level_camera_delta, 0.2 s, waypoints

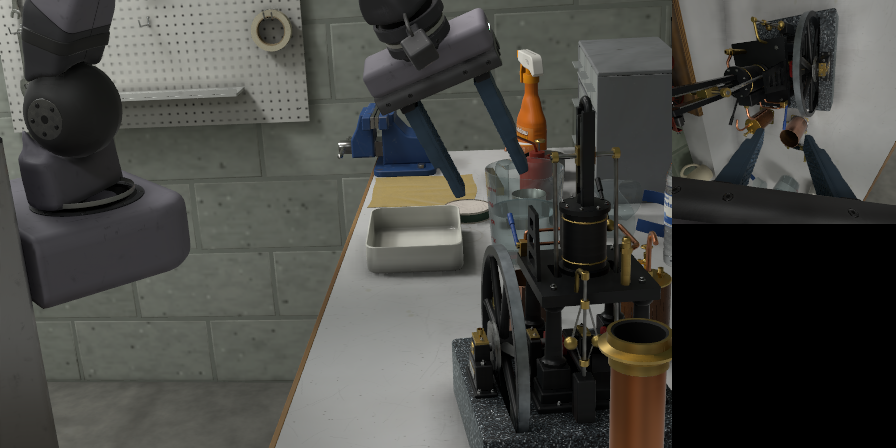R 140 292 1006, 40 89 23, -91 37 20, 59. Camera 566, -2 32 95, 100 7 0

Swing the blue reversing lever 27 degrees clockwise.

R489476494500500500520
